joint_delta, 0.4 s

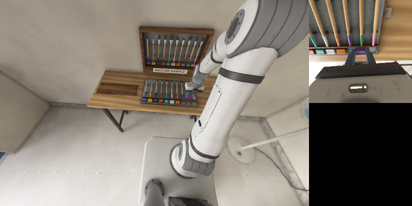R joints 9 20 126 0 35 -12, 467 -64 62, 0 0 -100, 6 -100 0, 31. Torso joints 448. Base. Camera -6 156 655, 55 4 -83, 8 -100 0

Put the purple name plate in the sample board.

R452492546501460585470 B500500500
